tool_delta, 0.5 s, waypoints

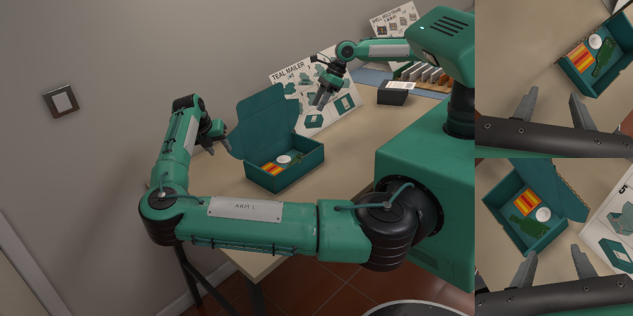R 203 579 1209, -53 83 -14, -11 10 99, 54. L -153 573 977, 23 90 36, 97 -17 -19, 50. Base. Camera 1543, -9 53 84, 99 17 0

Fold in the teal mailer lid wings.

R541566497531514445499 L534488490476524561500 B500500500
